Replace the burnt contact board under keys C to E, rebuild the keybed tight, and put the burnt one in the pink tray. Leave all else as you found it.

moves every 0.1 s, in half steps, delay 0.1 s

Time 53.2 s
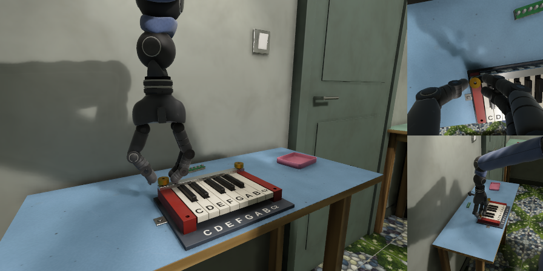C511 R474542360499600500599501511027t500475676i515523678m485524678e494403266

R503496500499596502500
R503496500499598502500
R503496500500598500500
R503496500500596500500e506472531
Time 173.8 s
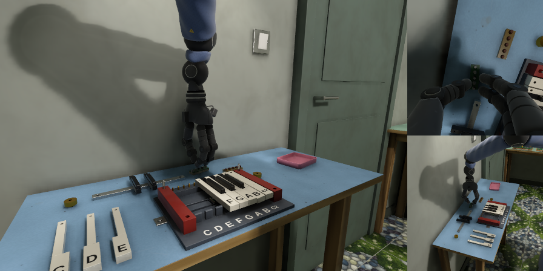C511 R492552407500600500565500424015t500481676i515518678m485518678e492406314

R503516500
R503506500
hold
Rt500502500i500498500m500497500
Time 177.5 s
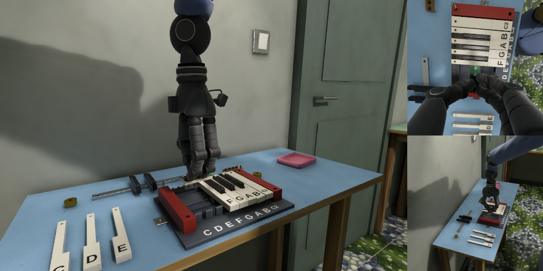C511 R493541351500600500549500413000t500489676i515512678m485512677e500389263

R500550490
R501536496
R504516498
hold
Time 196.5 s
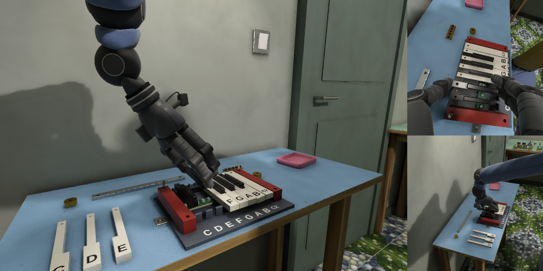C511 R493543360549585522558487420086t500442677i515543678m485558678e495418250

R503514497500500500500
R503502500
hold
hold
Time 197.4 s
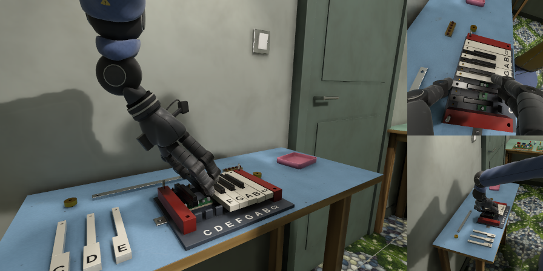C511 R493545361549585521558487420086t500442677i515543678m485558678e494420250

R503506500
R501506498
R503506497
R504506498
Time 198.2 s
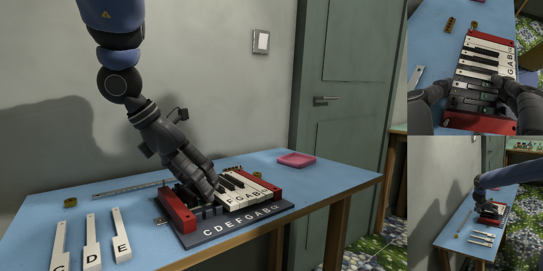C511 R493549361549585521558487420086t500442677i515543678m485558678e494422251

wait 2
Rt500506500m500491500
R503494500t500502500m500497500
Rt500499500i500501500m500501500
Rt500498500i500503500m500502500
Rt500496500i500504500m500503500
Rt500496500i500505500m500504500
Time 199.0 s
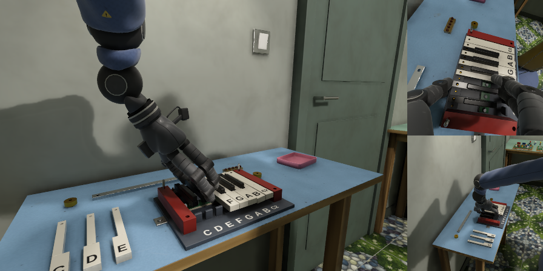C511 R493548361549585521558487420089t500440677i515544678m485560678e494422251

Rt500492500i500517500m500508500
Rt500496500i500518500m500505500
Rm500501500
hold
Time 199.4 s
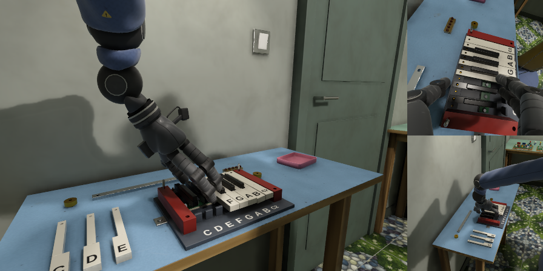C511 R493548361549585521558487420107t500434677i515562678m485566678e494422251

R503494497
R503484497
R501470498
R500452497
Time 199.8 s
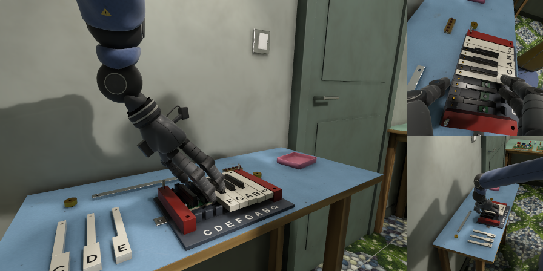C511 R493547360549585521558487420107t500435677i515564678m485565678e494420250

R495442493500502500500t500496500i500504500m500503500
R480456481503502500500t500488500i500513500m500512500e507466498
R461476466506502499500t500480500i500520500m500520500e507478495
R436490448506504499500t500479500i500519500m500519500
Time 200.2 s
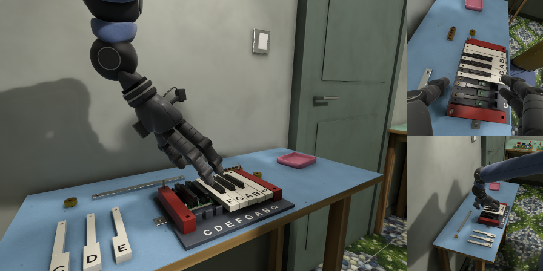C511 R489537357549584522557488419121t500428677i515571679m485571679e497413248

R419498434507504501500t500487500i500512500m500512500
R412498428510504500500t500494500i500508500m500508500
R413498426510504500500t500496499
R425500437507504501500
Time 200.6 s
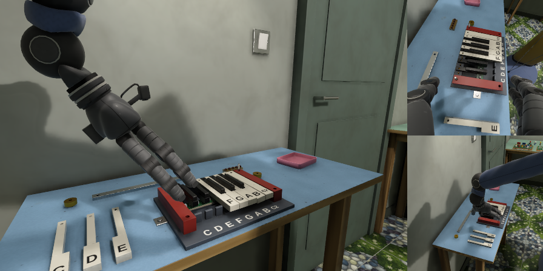C511 R471537343550583526555493417152t500410677i515589678m485589678e498410245

R441508449504504501500
R463526470
R481542485
R495542493
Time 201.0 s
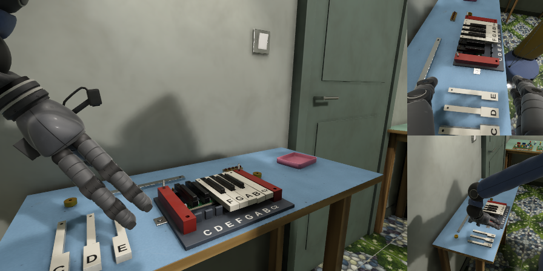C511 R459543333551582527553496415152t500407676i515590678m485591678e496413248

R501530498502500501500
R504514498
hold
R504496498499500502500
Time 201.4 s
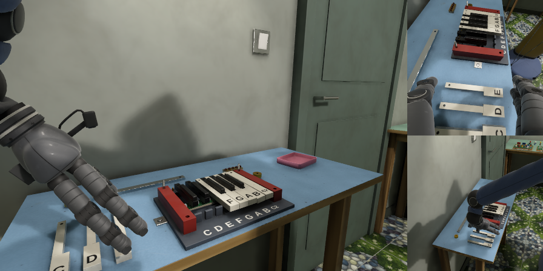C511 R459547333551582528553497415152t500407676i515590678m485591678e496416248

hold
R503498500
R503506500
R503516500
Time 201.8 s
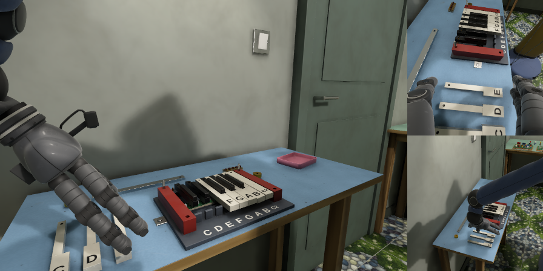C511 R459548333550582528553496415152t500407676i515590678m485591678e495416249

R503524500
R503528500t500505501i500496500m500496500
R503520500t500513501i500488500m500488500
R503510500
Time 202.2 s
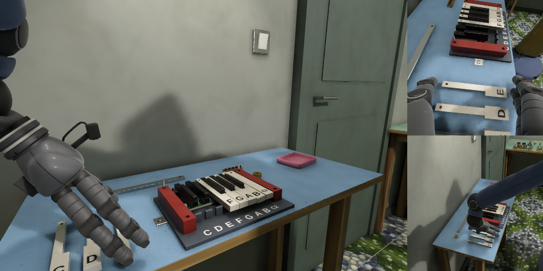C511 R459554333550582527553496415151t500412677i515585679m485586679e494420250

R503502500t500510499i500490499m500490499
Rt500497500i500490499m500500501
Rt500499501i500501500m500496502
Rt500502502i500502501m500493503
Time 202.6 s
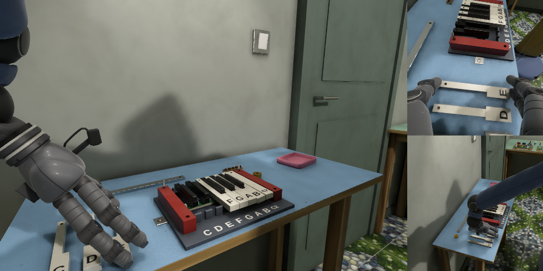C511 R459554333550582527553496415142t500415676i515573678m485585677e494421250

Rt500509502i500499501m500489502
R504500498t500511502i500494501m500488502
hold
R503498500m500488503
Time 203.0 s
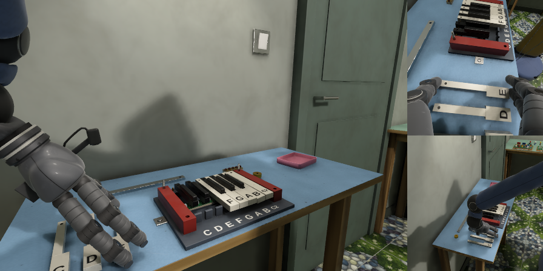C511 R459554333550582527553496415139t500417677i515572679m485584677e494421250

R503496500t500509502i500498500
R504494498m500486503
R504490498
R503484500
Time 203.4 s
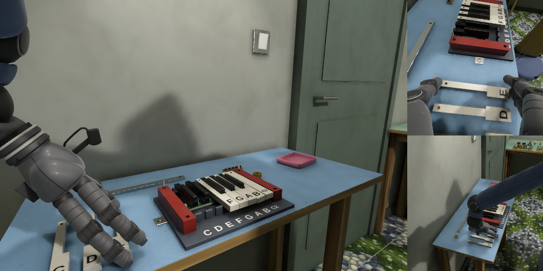C511 R459554333550582527553496415137t500417677i515570679m485584677e495420249

R503474500
R503456500
R504442498
R504438498
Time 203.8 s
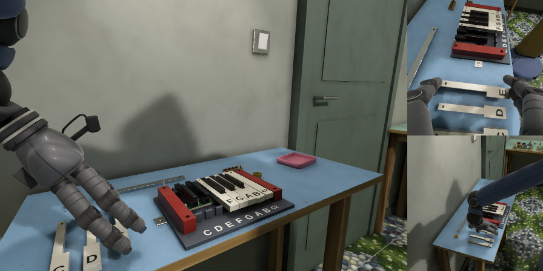C511 R459544333550582528553496415137t500417677i515570679m485584677e496415248

R509442502
R521458512498500499500
R542478521
R566490536497500497500
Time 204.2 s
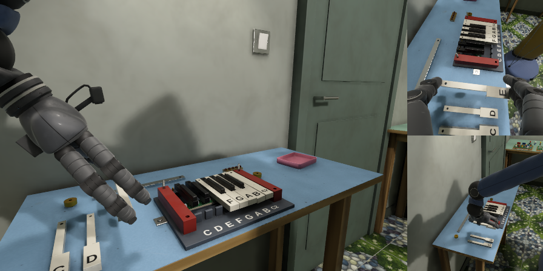C511 R465537337550582527553495415137t500417677i515570679m485584677e498410246

R587494548497502497500
R599496555495502496500
R604496556495500496500
R598498554497500497500e493516512
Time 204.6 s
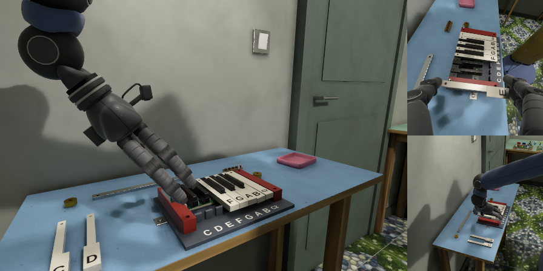C511 R484537348552582524552491415137t500417677i515570679m485584677e498412244

R584498545497502497500e490512518
R563502533e490520515
R539510522498500499500
R519520508
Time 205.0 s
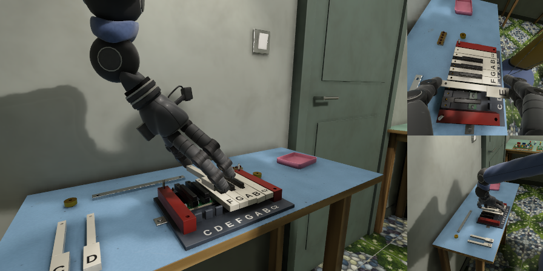C511 R498538356553582521552489415137t500417677i515570679m485584677e497415246

R507524501
R503512500
R503500500
hold
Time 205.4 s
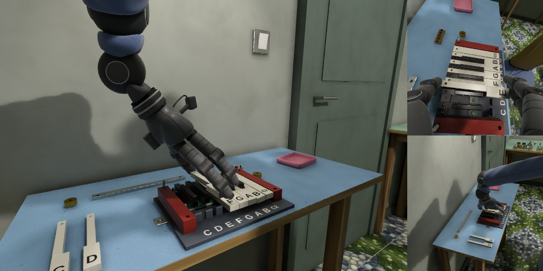C511 R499542357553582521552489415137t500417677i515570679m485584677e496418247

hold
hold
R500500497500498500500
R500504497
R501506498
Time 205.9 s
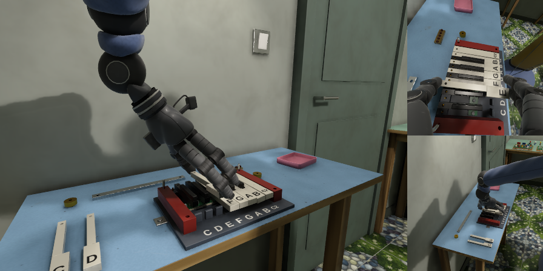C511 R499543356553582522552488416137t500417677i515570679m485584677e496418246

R502506501501500498500
R503506500
R503508500
R503508500
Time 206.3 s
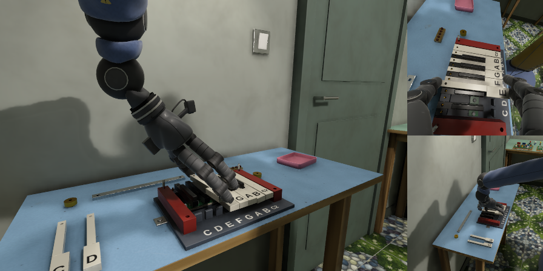C511 R499545357554581522552488416137t500417677i515570679m485584677e495420247

R501508498
R501506498
R504506498
R504506498503498503500
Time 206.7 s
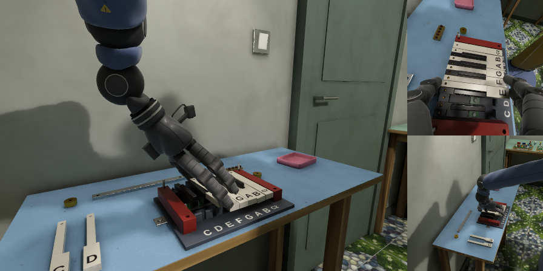C511 R499547357554581522552488416137t500417677i515570679m485584677e495422247

R504504498506498505500
R504502495508498506500
R504502495507498504500
R504500498
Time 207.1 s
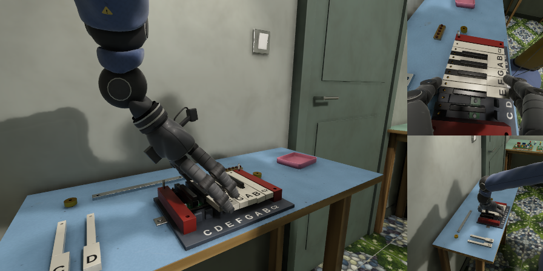C511 R499549356551582526554494416137t500417677i515570679m485584677e497424242

R503498500502500501500
R503498500
hold
Rt500506501m500490502
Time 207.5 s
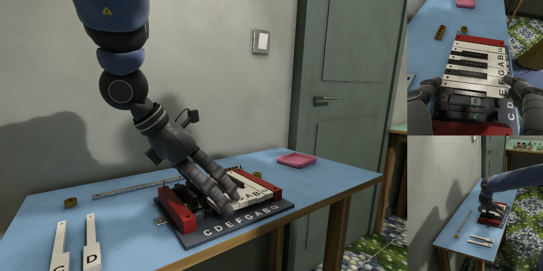C511 R499549356550582528554495416138t500417677i515570679m485584677e497425241

Rt500502500m500497501
R503496500t500499500i500501500m500501500
Rt500498500i500503500m500502500
Rt500497500i500504500m500503500
R501496498t500496500i500505500m500504500
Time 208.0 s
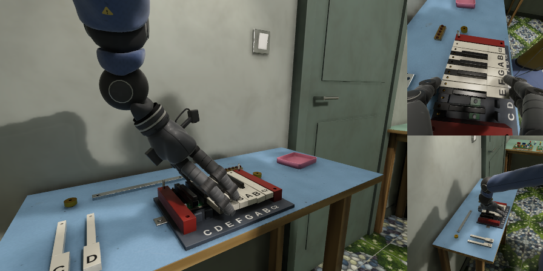C511 R499549356551582528554495416143t500414676i515572679m485586677e497425241

Rt500494501i500516500m500506501
Rt500495500i500516499m500504501
Rt500497500m500501501
Ri500504499
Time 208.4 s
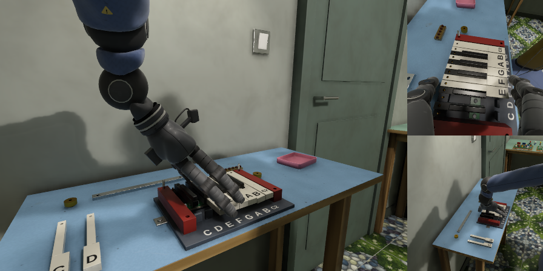C511 R499549356551582528554495416152t500408677i515588679m485592677e497425241

R504488498m500499501
R504476498
R501460498
R498444496
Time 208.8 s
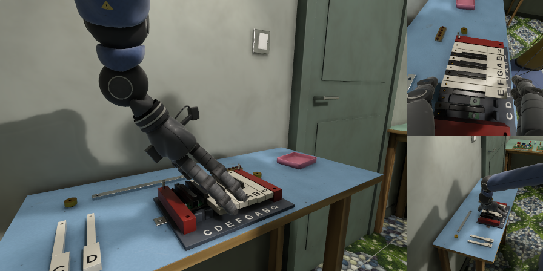C511 R499546356550582528554495416152t500408676i515589679m485591678e498422240

R486448489m500499500
R468468479
R444484467i500501500
R419492454
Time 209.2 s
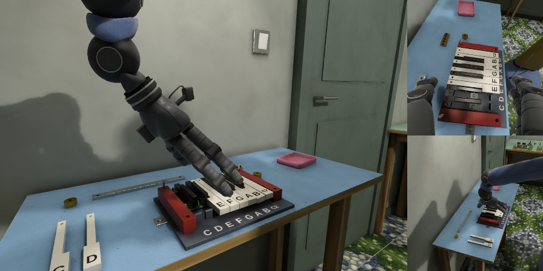C511 R492537352550582528554495416152t500408676i515590678m485590678e499416239

R403496444
R402498440502498501500e494480526
R398500438
R400498439
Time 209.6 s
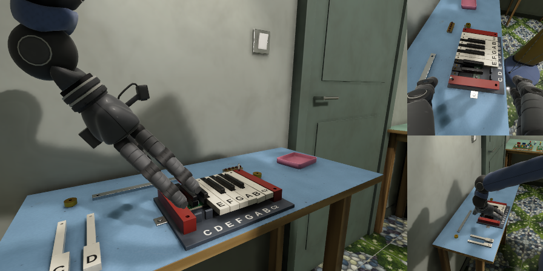C511 R469537339550581529554496416152t500408676i515591678m485590678e499411242

R408500445
R421502454
R446516469
R471536482500498503500
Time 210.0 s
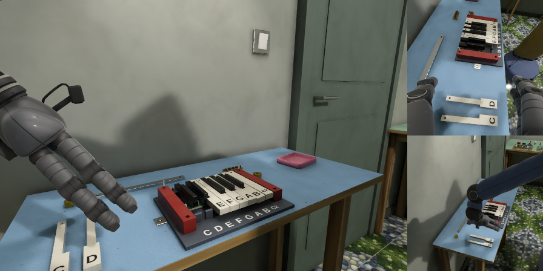C511 R452538329550581529554496416152t500408676i515591678m485590678e496410251

R489544491
R498538496499500502500
R503522500
R504506501
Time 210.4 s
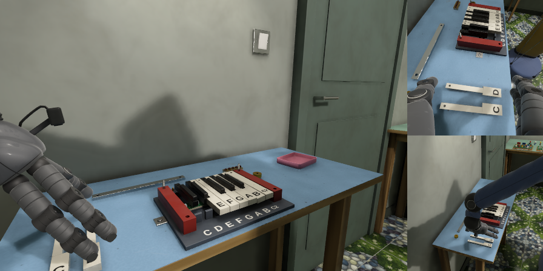C511 R449547327550582529555496416152t500408676i515591678m485590678e495416252

hold
hold
hold
R503508500
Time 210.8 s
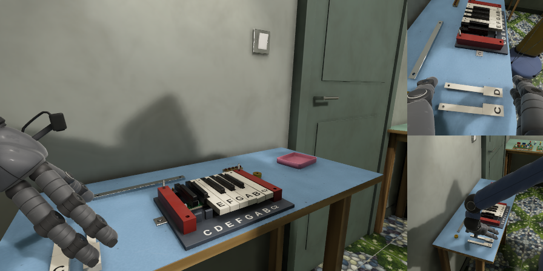C511 R449547327550582529555496416152t500408676i515591678m485590678e495416252

R503518500
R503524500
R501526498t500505500i500496500m500496500
R501520498t500513500i500488500m500488500
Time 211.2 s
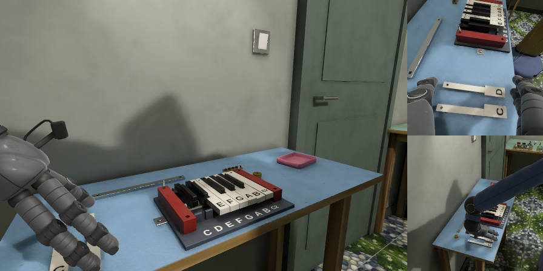C511 R449553328550582529555496416152t500409677i515590679m485589678e494420253

R503512500m500488500
Rt500511500i500490499m500489500
Rt500496500i500490499m500499501
Rt500499501i500501500m500495502
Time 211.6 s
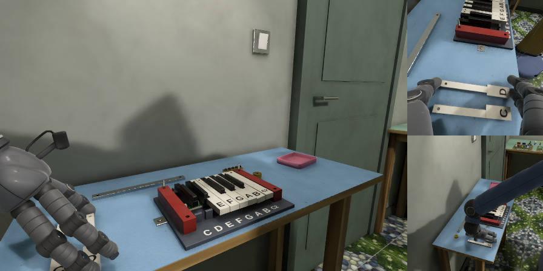C511 R449554328550582529555496416141t500417676i515575678m485585676e493421253

Rt500502502i500502501m500492503
Rt500509502i500499501m500488502
Rt500511503i500494501m500487503
hold
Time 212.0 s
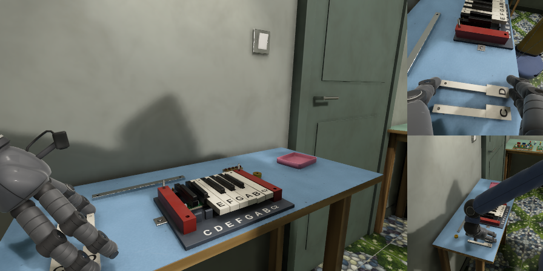C511 R449554328550582528555496416141t500416677i515575679m485584677e493421254

R504498498m500487503
R504496498t500509502
R504494498
R504492498
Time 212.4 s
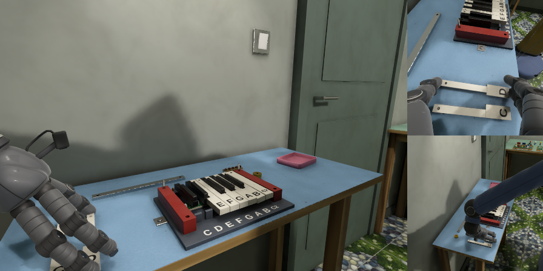C511 R449554328550582529555496416138t500417677i515571679m485584677e493420253

R504486498
R503478500
R501462498
R501446498
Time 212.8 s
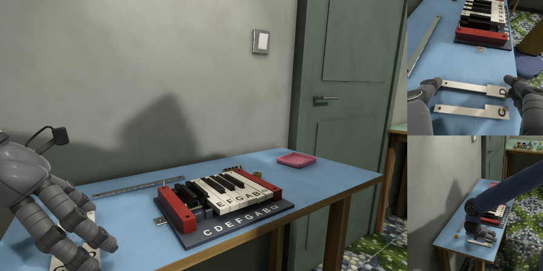C511 R449551328550582529555496416138t500417677i515571679m485584677e494417252

R504440498
R507442501
R515454507
R529472516
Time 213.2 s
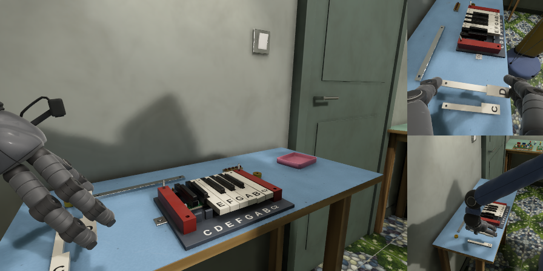C511 R451538328549582529555496416138t500417677i515571679m485584677e497410250

R551486526498500499500
R571492537497500497500
R587494548495500496500
R596494553495500496500
